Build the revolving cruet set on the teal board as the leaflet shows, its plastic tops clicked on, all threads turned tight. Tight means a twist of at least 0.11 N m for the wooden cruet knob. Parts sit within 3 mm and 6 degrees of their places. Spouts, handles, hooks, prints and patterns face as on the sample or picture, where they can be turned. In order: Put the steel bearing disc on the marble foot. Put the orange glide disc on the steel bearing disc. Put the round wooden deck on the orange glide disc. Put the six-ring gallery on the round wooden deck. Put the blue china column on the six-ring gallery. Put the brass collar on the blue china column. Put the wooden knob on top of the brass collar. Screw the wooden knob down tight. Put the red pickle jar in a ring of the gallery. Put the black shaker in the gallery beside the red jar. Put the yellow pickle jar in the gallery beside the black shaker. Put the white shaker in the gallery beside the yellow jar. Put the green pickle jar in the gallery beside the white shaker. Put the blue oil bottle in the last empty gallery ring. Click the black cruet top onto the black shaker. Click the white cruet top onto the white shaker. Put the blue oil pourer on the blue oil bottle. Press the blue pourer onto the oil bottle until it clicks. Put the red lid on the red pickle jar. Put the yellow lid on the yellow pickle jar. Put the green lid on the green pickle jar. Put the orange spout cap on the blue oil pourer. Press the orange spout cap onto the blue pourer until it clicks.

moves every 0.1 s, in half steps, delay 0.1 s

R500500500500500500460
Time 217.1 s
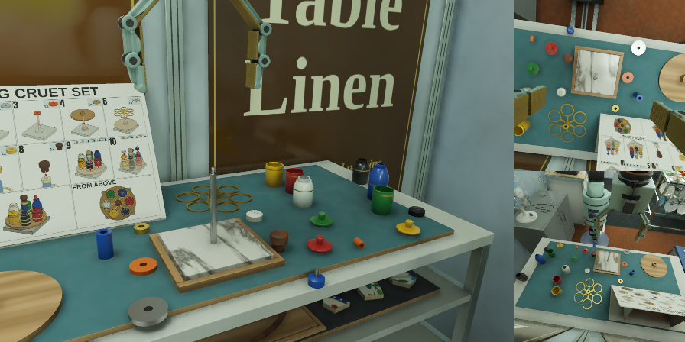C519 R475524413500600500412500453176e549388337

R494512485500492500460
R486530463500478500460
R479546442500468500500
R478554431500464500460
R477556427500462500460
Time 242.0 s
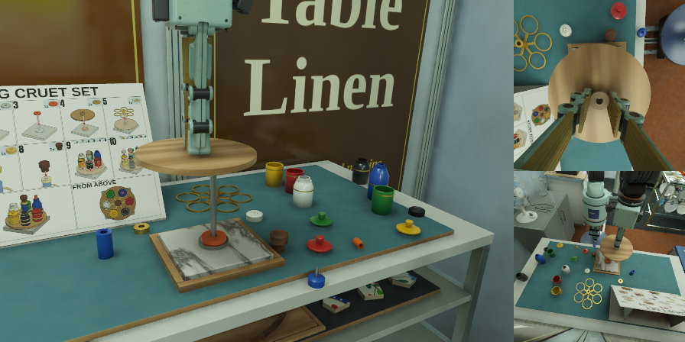C519 R476542407499600499531499405032e544390339

R521514513
R506508504
hold
hold
R498500501
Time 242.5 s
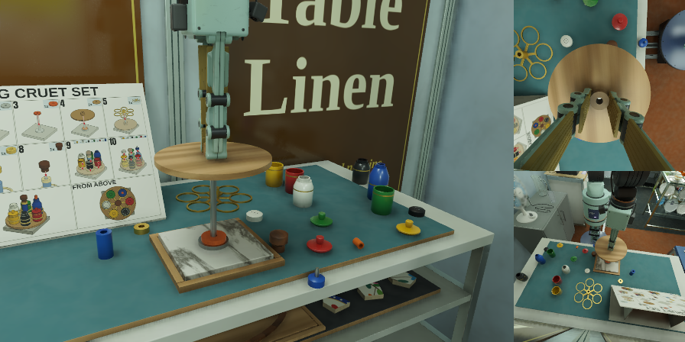C519 R480544410500600500531500405032e546391341

hold
hold
hold
R499508498
R499518498
R499524498
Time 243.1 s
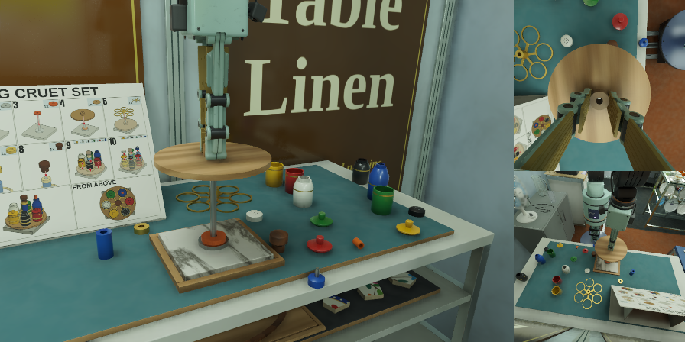C519 R480545410500600500531500405032e546391341

R500522500
R502520499
R500518500
R500510500
hold
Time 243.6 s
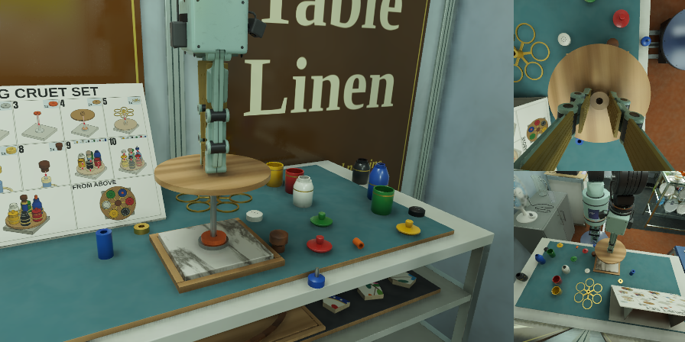C519 R480551410500600500531499405032e544393343

hold
hold
R500500500
R500516500
R500544500
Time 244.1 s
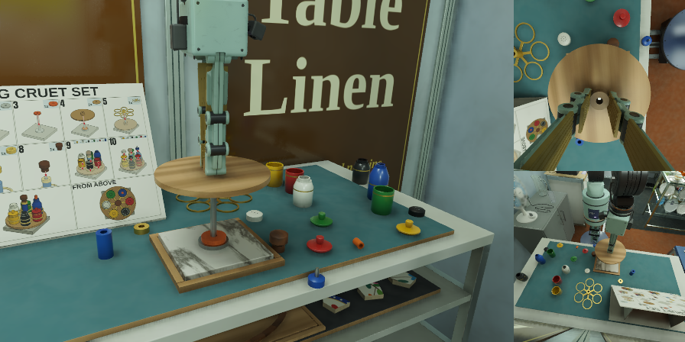C519 R479551410500600500531500405032e544393343

R500572500
R500584500
R500586500
R502582499
R500568500
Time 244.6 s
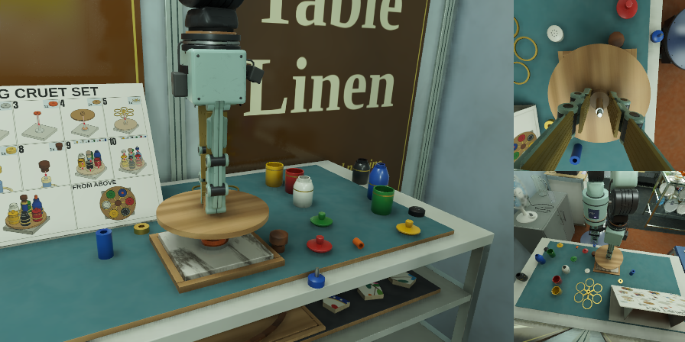C519 R480570410501600499531499405032e537401350

R500544500
R500522500
R502508499
R500504500500500500510
hold
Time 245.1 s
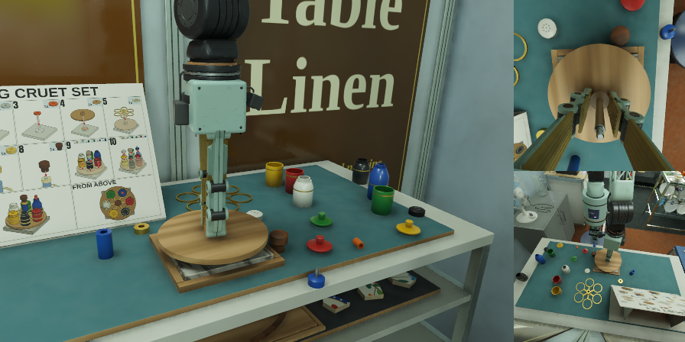C519 R480579410500600500531500405032e534406354

hold
hold
hold
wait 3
R502466499
R508434503
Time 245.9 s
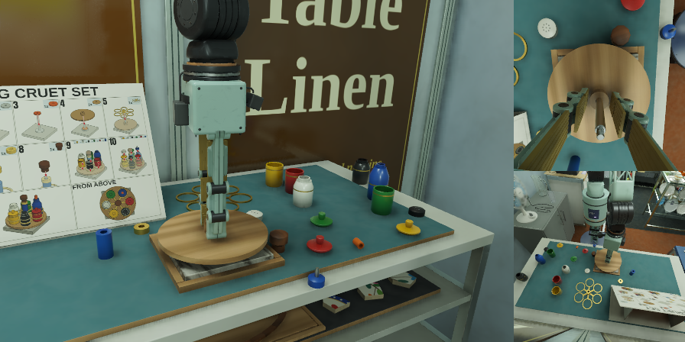C519 R480579410500600500531499405042e534406354

R526410510
R547418523
R570446539
R579476555500500500497
R552508580
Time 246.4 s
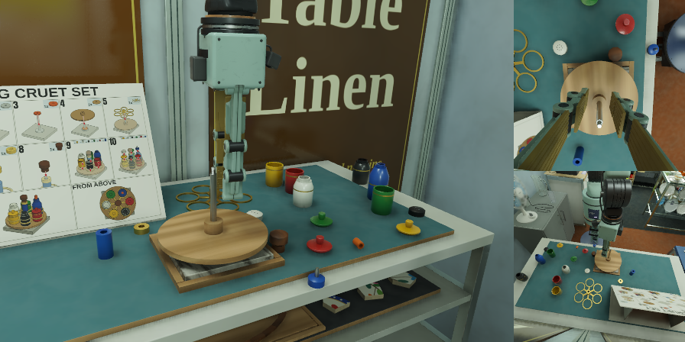C519 R488561414500600500531500405042e545396349

R516520596
R479528607
R463532606
R455530601
R452532600
